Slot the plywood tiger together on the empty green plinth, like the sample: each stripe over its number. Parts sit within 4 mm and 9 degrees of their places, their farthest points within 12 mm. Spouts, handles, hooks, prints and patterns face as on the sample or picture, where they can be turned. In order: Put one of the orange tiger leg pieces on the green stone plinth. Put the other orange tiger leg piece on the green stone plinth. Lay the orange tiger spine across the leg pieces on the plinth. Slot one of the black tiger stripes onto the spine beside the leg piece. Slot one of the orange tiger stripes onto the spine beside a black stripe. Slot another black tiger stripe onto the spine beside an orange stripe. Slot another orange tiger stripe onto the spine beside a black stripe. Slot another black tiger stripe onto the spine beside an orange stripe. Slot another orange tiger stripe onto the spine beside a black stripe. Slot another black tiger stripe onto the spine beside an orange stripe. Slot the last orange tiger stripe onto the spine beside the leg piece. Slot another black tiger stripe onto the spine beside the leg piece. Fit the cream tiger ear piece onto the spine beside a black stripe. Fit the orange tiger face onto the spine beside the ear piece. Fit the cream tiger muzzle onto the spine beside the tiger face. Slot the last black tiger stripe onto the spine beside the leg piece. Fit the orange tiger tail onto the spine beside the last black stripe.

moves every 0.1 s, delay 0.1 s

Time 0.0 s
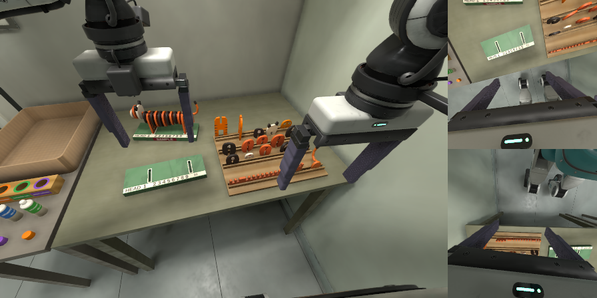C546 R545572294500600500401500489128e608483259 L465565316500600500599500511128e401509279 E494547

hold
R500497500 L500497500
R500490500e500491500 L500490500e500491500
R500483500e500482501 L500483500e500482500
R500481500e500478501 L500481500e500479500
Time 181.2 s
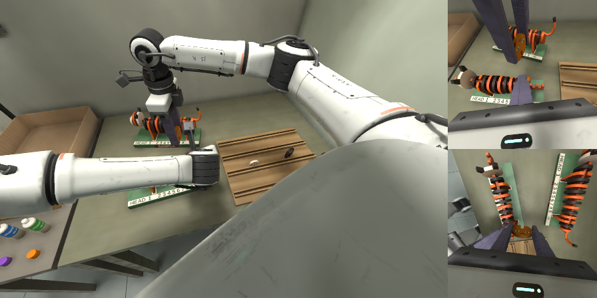C549 R457599345501600500498500600051e531539338 L467614338465570563588500548000e430536263 E462549

R456491474500484500500
R458491472500486501500
R459492470500489501500
R460494470500491501500
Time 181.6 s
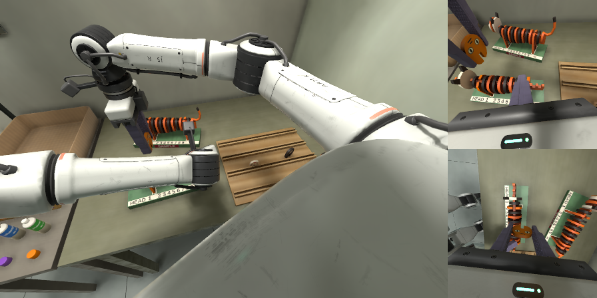C549 R438595333501600500477500597051e512536330 L467614338465570563588500548000e430536263 E462549

R461498472501493501500
R468504477
R477508483500498500500
R487511491
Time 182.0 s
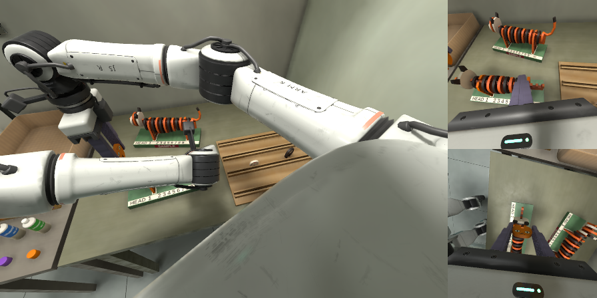C549 R424596322501600501470500595051e498535320 L467614338465570563588500548000e430536263 E462549

R494511496
R498507499
R499502501
hold
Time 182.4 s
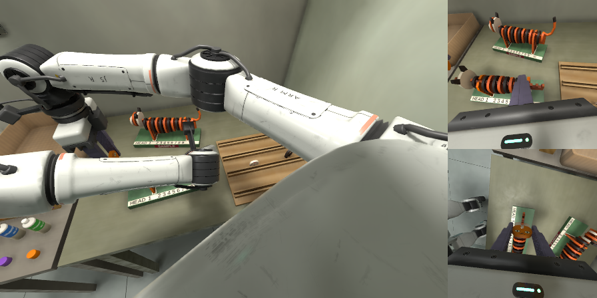C549 R422599321501600501469500595051e497536319 L467614338465570563588500548000e430536263 E462549

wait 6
R500500501
hold
hold
R499505501
R499511501500500499500
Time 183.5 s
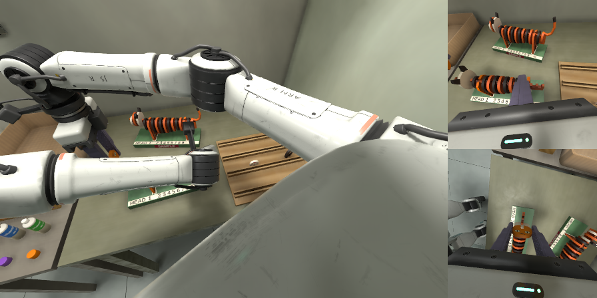C549 R422599321500600501470500595051e497537319 L467614338465570563588500548000e430536263 E462549

R499516501501500498500
R500519501
R500520500501501499500
R500519501501501499500
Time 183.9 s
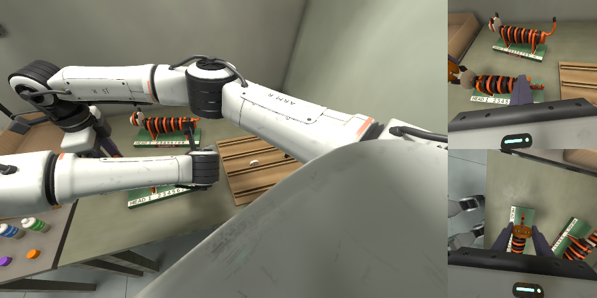C549 R422607321503600502470499595051e495540317 L467614338465570563588500548000e430536263 E462549

R499519501500500499500
R499519500
R500519500
R500519500
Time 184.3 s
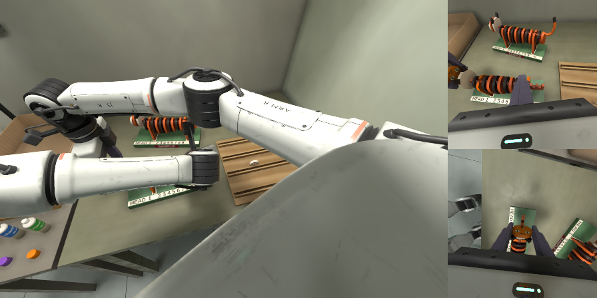C549 R422614321504600502470499595051e494543316 L467614338465570563588500548000e430536263 E462549

R500518501
R500514501
R500509501
hold
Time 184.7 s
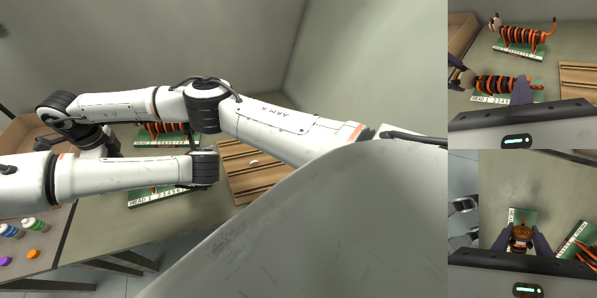C549 R422619322504600502470499595051e494546315 L467614338465570563588500548000e430536263 E462549

hold
R500503501500500500510
R500501501
hold
R500501501
hold
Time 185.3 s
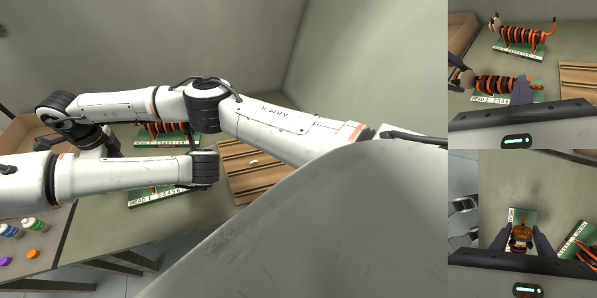C549 R422619321504600502470499595061e494546315 L467614338465570563588500548000e430536263 E462549

hold
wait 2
R500493500
R500485500
R500475501
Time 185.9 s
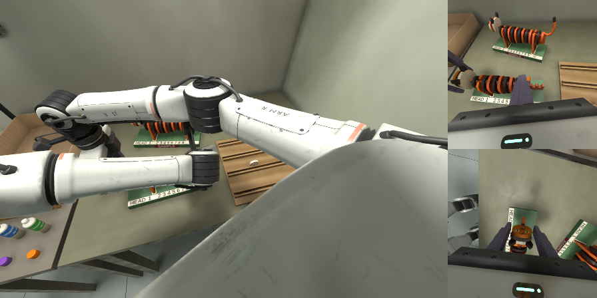C549 R422617321504600502470499595061e494544316 L467614338465570563588500548000e430536263 E462549

R500466501500500500488
R502458502500499500500
R506456504499498499500
R515462511499496499500
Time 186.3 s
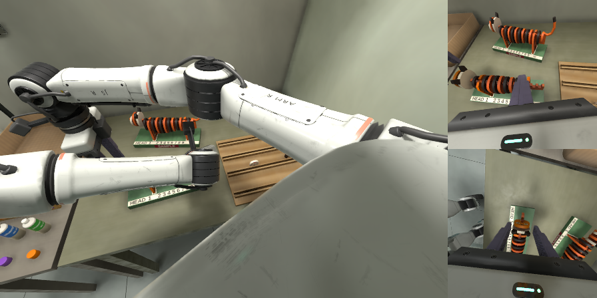C549 R423601322503600503469499595061e496535318 L467614338465570563588500548000e430536263 E462549

R525471518500493500500
R535484524499489500500
R539494528499485500500
R539501528499483500500
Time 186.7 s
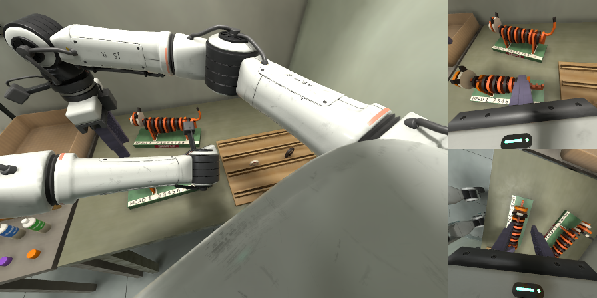C549 R435590331503600503457499590049e510532329 L467614338465570563588500548000e430536263 E462549

R537506526499483499500
R536509525499483499500
R537511524499482500500
R538512523500482500500
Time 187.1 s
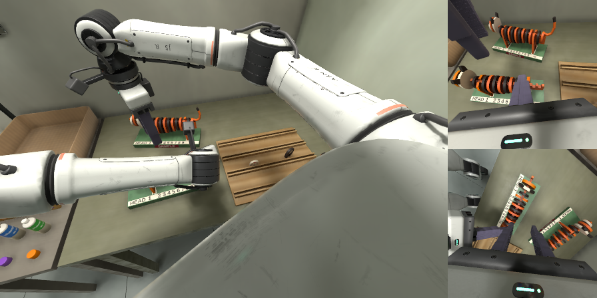C549 R450591341502600503437499577049e523533335 L467614338465570563588500548000e430536263 E462549

R538512520500483500500
R540512516499483499500
R541512513499482499500
R542512510499482500500
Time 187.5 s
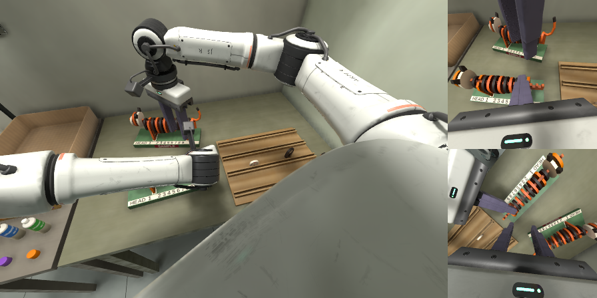C549 R469597350501600502416499554049e546537340 L467614338465570563588500548000e430536263 E462549

R543512507499483500500
R543512503499483499500
R543512500499483499500
R543512499499482499500
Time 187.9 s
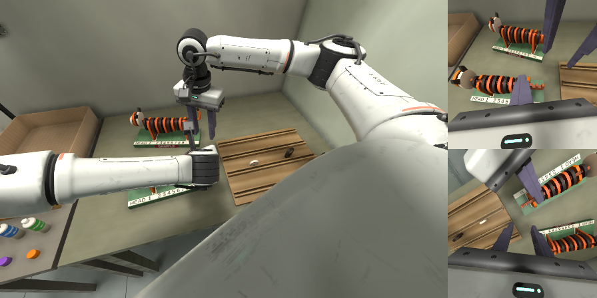C549 R489602352500600502404499530049e565539339 L467614338465570563588500548000e430536263 E462549

R543513498499482500500
R542515497499483500500
R542516497499483499500
R542519497499483499500
